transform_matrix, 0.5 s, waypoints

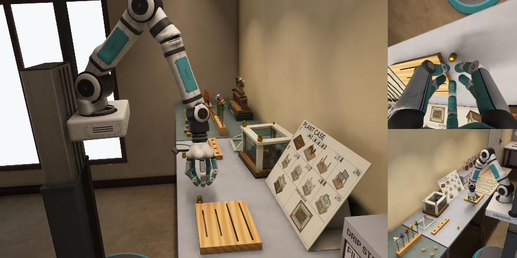R 428 -209 906, -1 -23 -97, 97 22 -7, 28, tips 0 -22 147, 21 -7 146, 13 18 146, -13 18 146, -21 -7 147. Base. Camera 268 -1170 1430, 14 94 -31, 99 -16 -5
matrix: -0.234 0.972 -0.014 0.428 0.946 0.224 -0.234 -0.209 -0.224 -0.068 -0.972 0.906; gripper: 0.028; thumb: 0.000 -0.022 0.147; index: 0.021 -0.007 0.146; middle: 0.013 0.018 0.146; ring: -0.013 0.018 0.146; little: -0.021 -0.007 0.147
base: 0.000 0.000 0.000

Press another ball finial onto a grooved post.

matrix: -0.256 0.967 -0.014 0.412 0.938 0.245 -0.244 -0.217 -0.233 -0.075 -0.970 0.891; index: 0.021 -0.007 0.147; middle: 0.013 0.018 0.147; ring: -0.013 0.018 0.147; little: -0.021 -0.007 0.146
